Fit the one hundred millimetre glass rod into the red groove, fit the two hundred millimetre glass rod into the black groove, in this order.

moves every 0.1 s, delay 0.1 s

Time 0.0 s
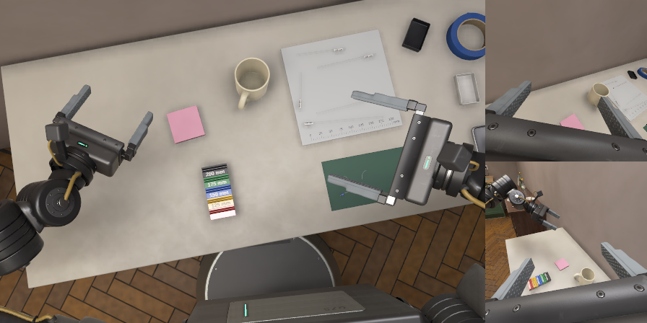C583 R532650280412534534523469592110e643655275 L442687303533544583592504461110e365672222

hold
R500497500 L500497500
R500491500e500491500 L500491500e500491500
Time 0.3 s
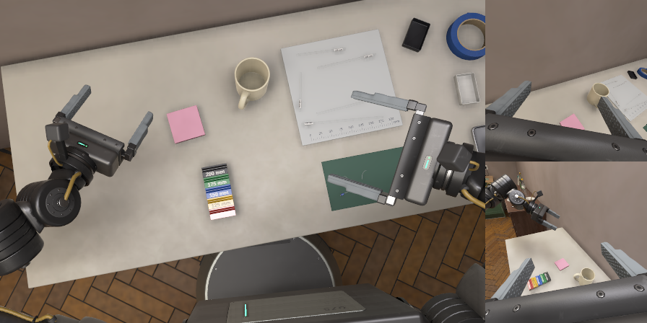C583 R532649280412534534523469592110e643655275 L442687303534544583592504461110e365672222

R500483500e500483500 L500483500e500483500
R500477499e500478500 L500477499e500478500
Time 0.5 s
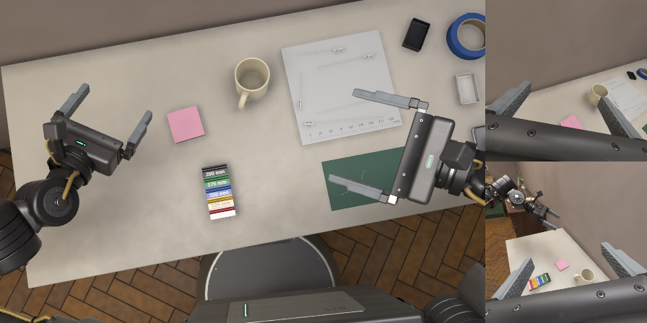C583 R532646281412534534523469592110e643654275 L442684303534544583592504461110e365670222

R500475499e499477500 L500475499e501477501
R500477500e499478500 L500477500e500478501
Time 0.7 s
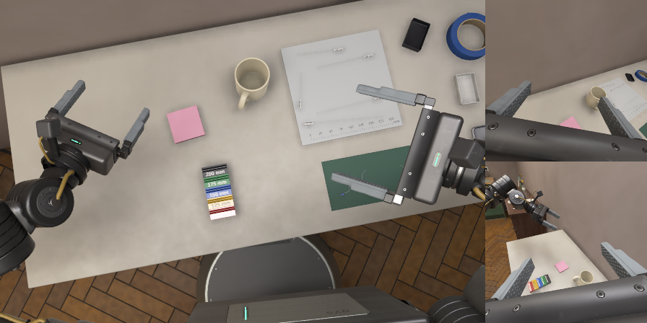C583 R532641280412534534523469592110e643649275 L442679303533544583592504461110e365665222

R500479500e500479500 L500479500e500479500
R500481500e500480500 L500480500e500480500
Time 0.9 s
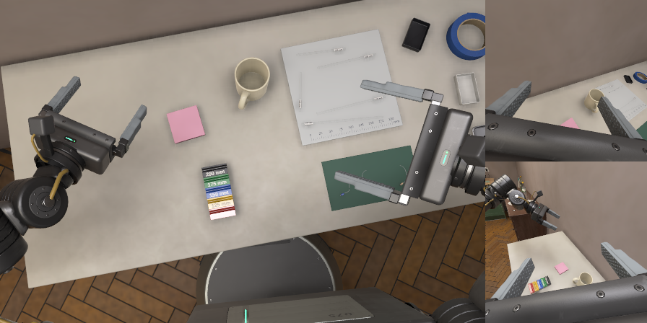C583 R532636280412534534523469592110e643644275 L442674303533544583592504461110e365660222

R500482500e501481500 L500482500e500481500
R500487500e502485500 L500487500e499484499
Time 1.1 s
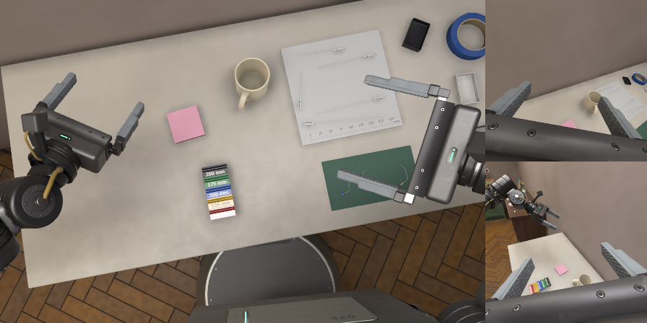C583 R532632280412534534523469592110e643639275 L442670303533544583592504461110e365656222

Re501493500
R500499500
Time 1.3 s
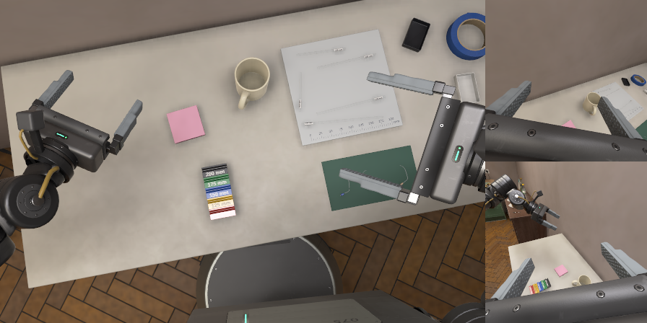C583 R532629280412534534524469592110e643635275 L442667303533544583592504461110e365652222

hold
R500499500
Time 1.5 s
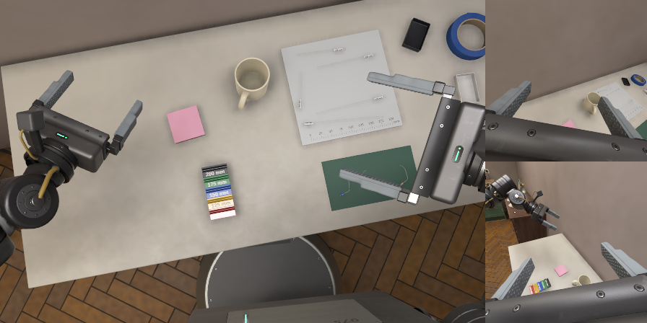C583 R532630280412534534524469592110e643635275 L442668303533544583592504461110e365652222

hold
L502500500500500500460
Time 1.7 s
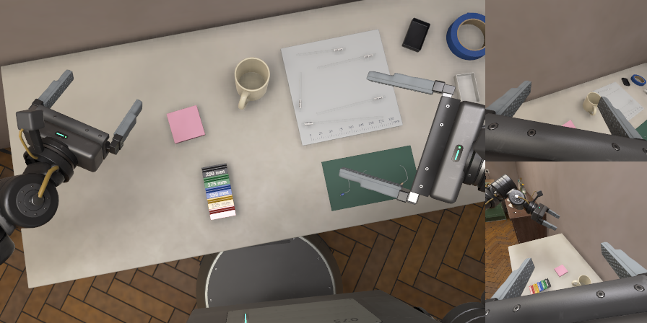C583 R531630281412534534523469592110e643635275 L442667303533544583592504461110e365652222

L507504501499499500460
L512508503497497500460
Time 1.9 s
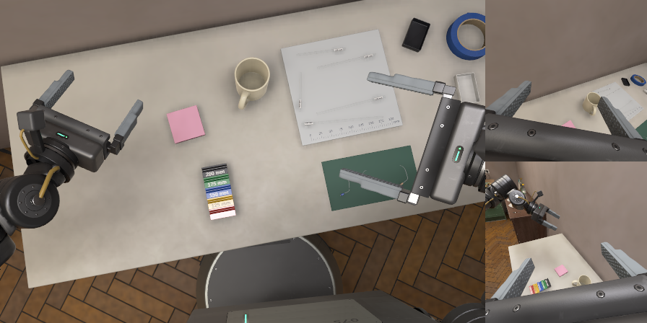C583 R532630280412534534523469592110e643635275 L442668303533544583592504461108e365652222

L516510504497497500460e511481522
L518509504497498501460e511464514
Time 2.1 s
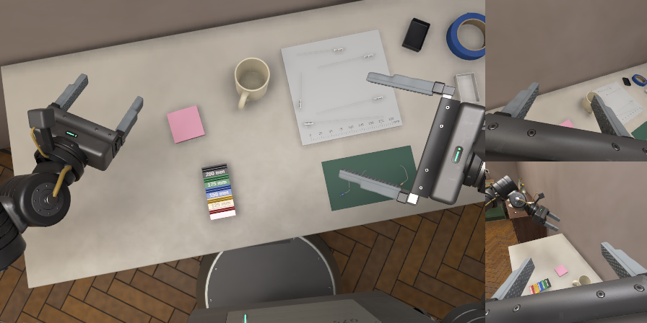C583 R531630280412534534523469592110e643635275 L446670304532546583593503463079e367651227

L515507502498498501460e511453504
L509506500498498500500e514450497
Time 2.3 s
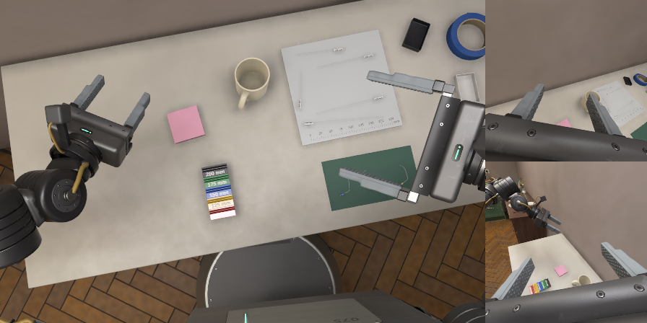C583 R532630281412534534524469592110e643635275 L449672305530548582593503464070e369643230

L507507500498498500500e515453497
L506507501498498500500e519457500
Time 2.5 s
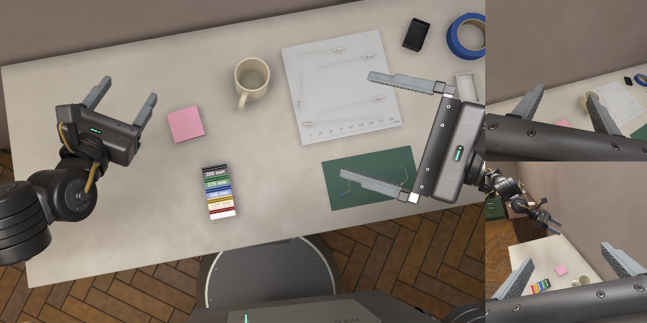C583 R532630280412534534524469592110e643635275 L451673305529549582594503466069e372632230

L507507502497498500500e521461503
L508507501497498500500e523466506
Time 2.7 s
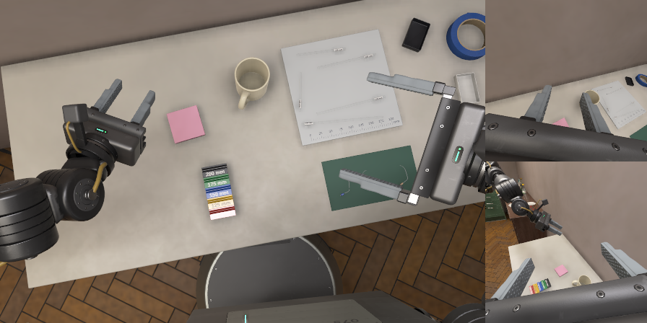C583 R531630280412534534523469592110e643635275 L453675305527550582594502467041e376623230

L509507501498498501500e523470510
L509506501498498501500e523475511
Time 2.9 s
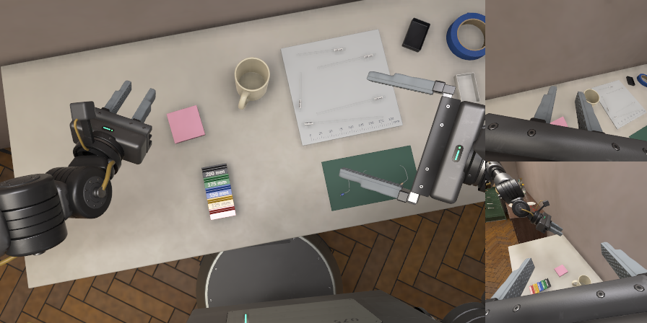C583 R532630281412534534523469592110e643635275 L455676306526552582595502469032e380615231

L513510502497497500500e534472518
L524518503495494500500e556468537
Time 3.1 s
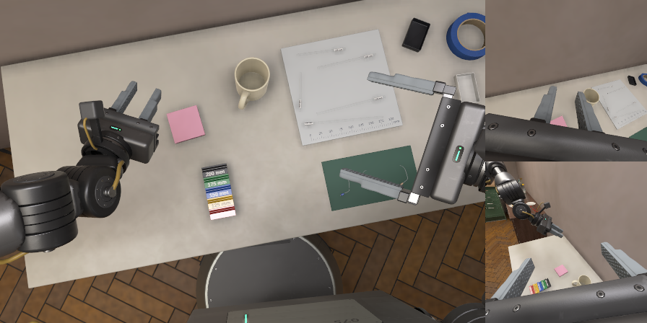C583 R532630280412534534523469592110e643635275 L457678306524553581596502471032e386609233

L536525503493492501500e575473553
L544529503491492501500e590480554
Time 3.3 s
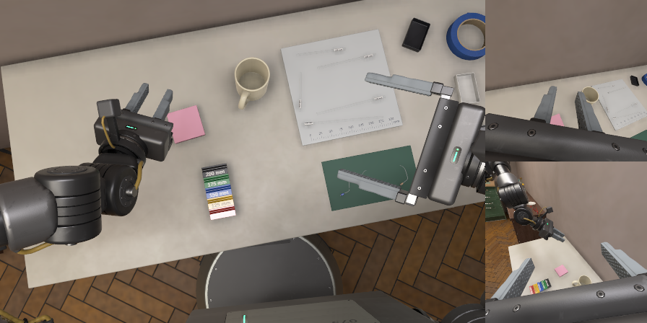C583 R531629280412534534523469592110e643635275 L462682306520556580597501475032e397602241

L546529502491491501500e599483543
L545529499491491501500e599489530
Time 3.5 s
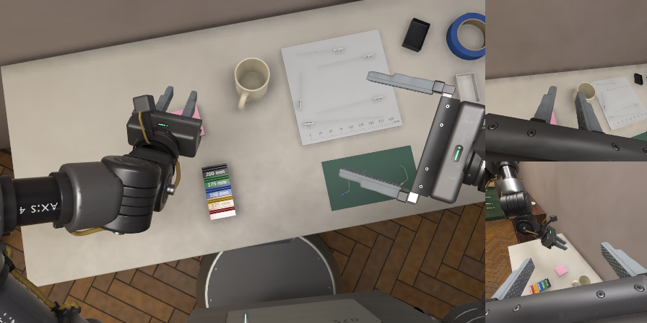C583 R532630281412534534524469592110e643635275 L473689307515562577598500481032e416598253

L544529497491491501500
L543528496491491501500
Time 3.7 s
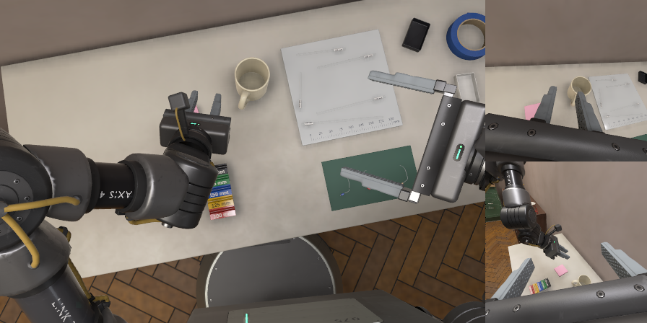C583 R532630281412534534524470592110e643635275 L483695307509567573599500488032e438596260

L543528496492492501500
L544529498495494500500e551528518
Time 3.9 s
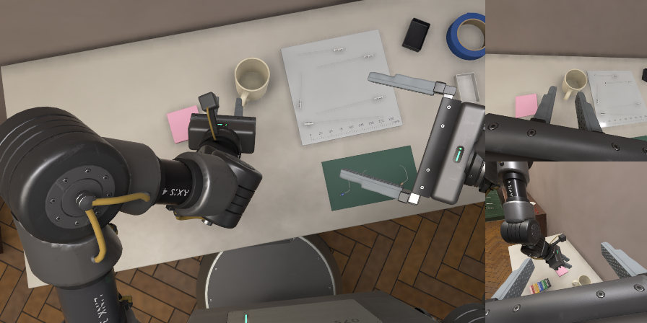C583 R532629280412534534523469592110e643635275 L492702306504572569600500495032e455597263

L544529501498497500500e533542526
L544530503e528549527
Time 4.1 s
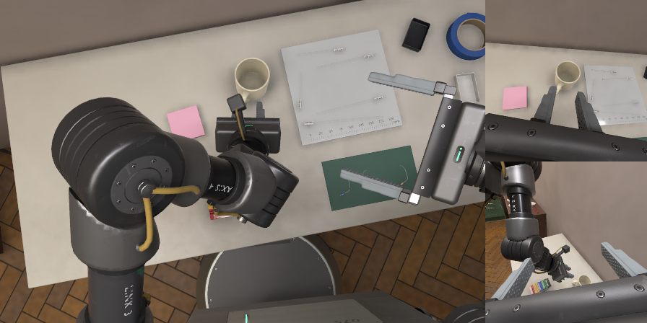C583 R532630280412534534524469592110e643635275 L502708306501574567600500499032e467602266

L542531505e533544518
L540533505e535540511
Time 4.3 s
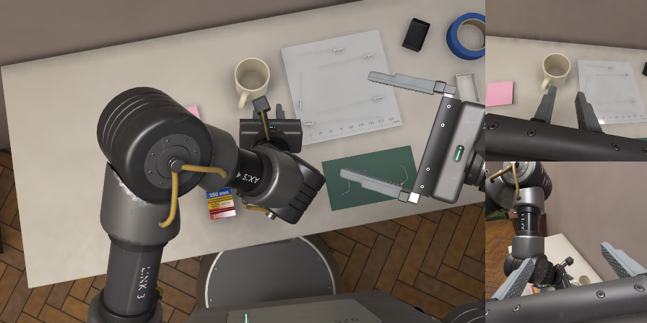C583 R532630281412534534524469592110e643635275 L512715307500575567600500499032e473613272

L539535505e528546512
L533536506
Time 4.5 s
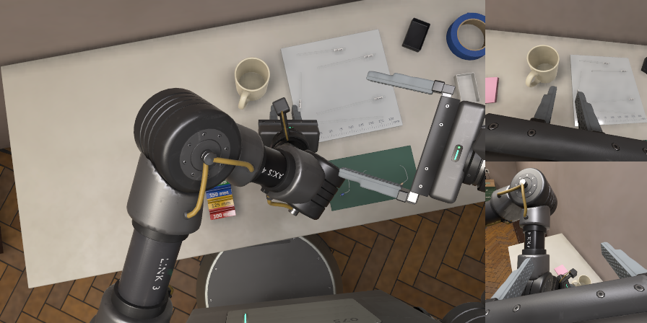C583 R532630280412534534523469592110e643635275 L520722308500575567600500499032e481622275

L525535508e516543508
L516532508e507541508
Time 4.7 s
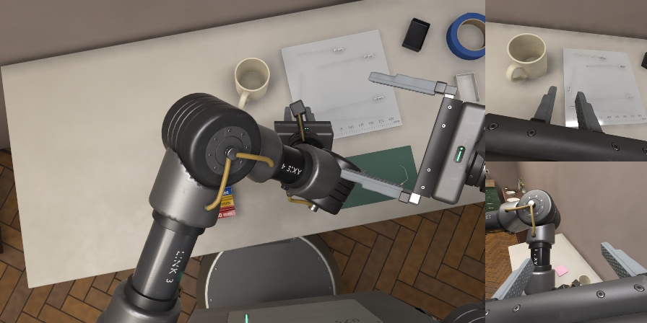C583 R532630280412534534524469592110e643635275 L527730309500575567600500499032e487632277

L510528508e503533506
L505523507e501525504
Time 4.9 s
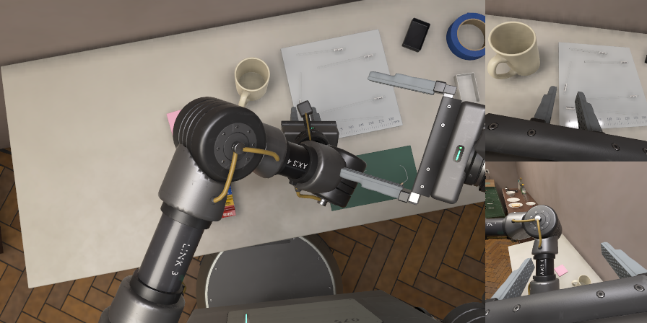C583 R532630281412534534524469592110e643635275 L531737311500575567600500499032e489642278

L502518505e498521504
L500509502e494511503
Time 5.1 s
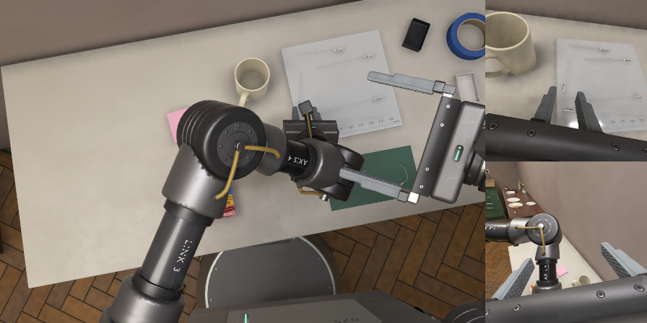C583 R532630280412534534523469592110e643635275 L532743313500574567600500499032e489650280

hold
hold
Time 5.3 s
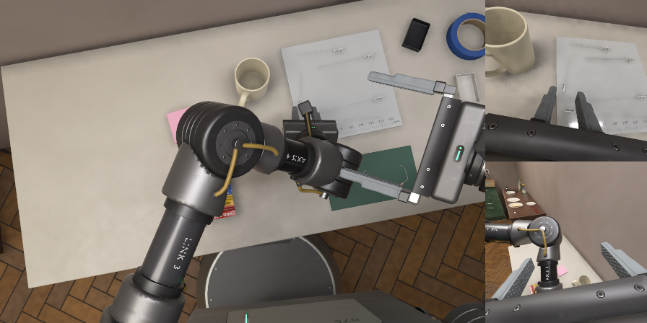C583 R532630280412534534524469592110e643635275 L532744313501574567600500499032e489651280

hold
L500509508500501500486e491516505
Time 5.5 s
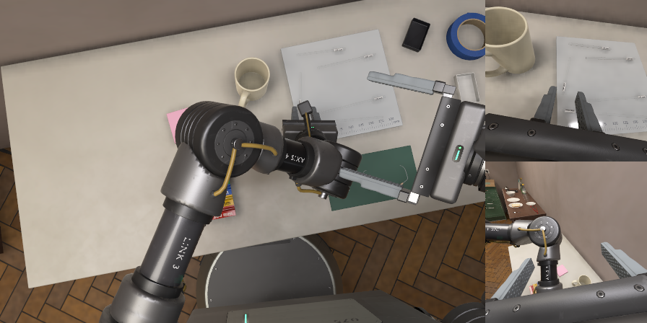C583 R532630280412534534523469592110e643635275 L532743313501574567600500499032e488651280

L500519515e483532508
L499523515e484536506
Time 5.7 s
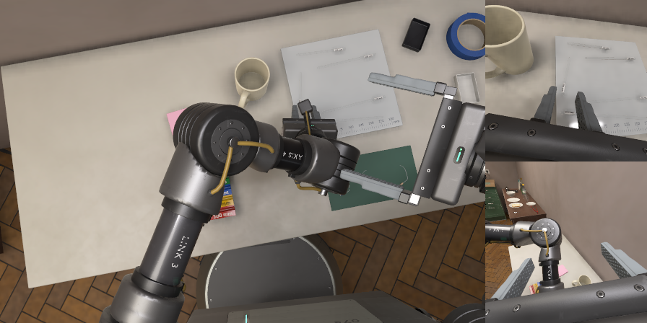C583 R532629280412534534524469592110e643635275 L532746315501574567600500498032e487653281

L498521511e488529504
L499517505e490524503
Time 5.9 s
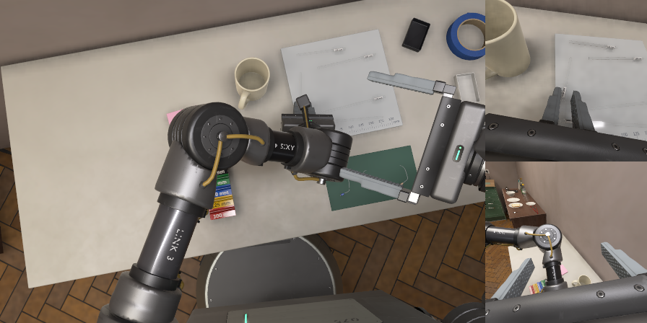C583 R532630281412534534523469592110e643635275 L532751318501575567600500498018e484661282

L500512501e494517501
L500507500e497510500
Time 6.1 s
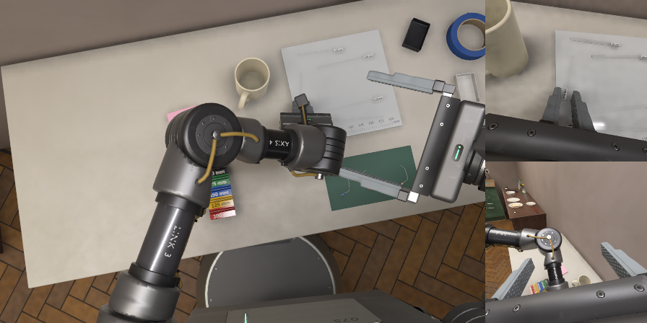C583 R532630281412534534523469592110e643635275 L531755319501575567600500498018e482666283

hold
hold
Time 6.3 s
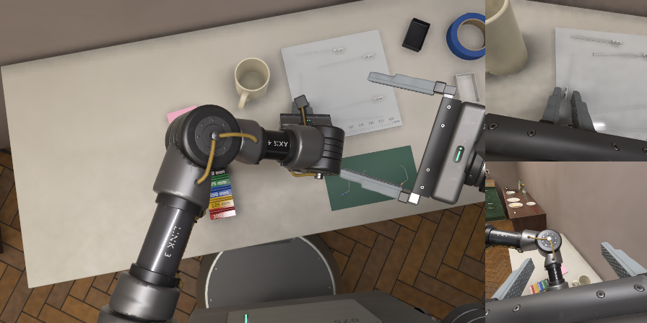C583 R532629280412534534524469592110e643635275 L531756319501574567600500498018e481669283

L500500500500500500482
hold
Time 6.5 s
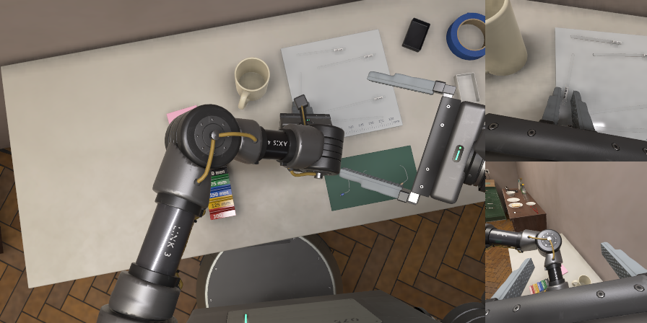C583 R532630281412534534523469592110e643635275 L531756319501574567600500498018e481669283

L500500499
hold
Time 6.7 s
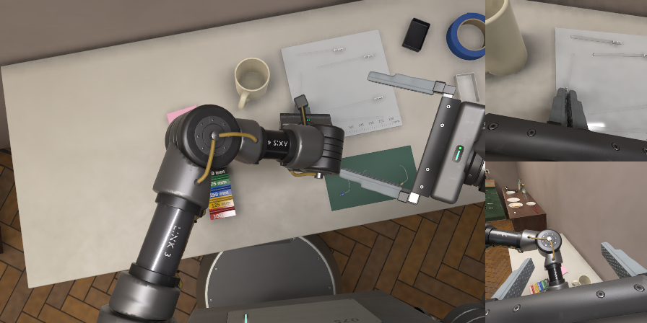C583 R532630280412534534523469592110e643635275 L531756319501574567600500498005e481669283

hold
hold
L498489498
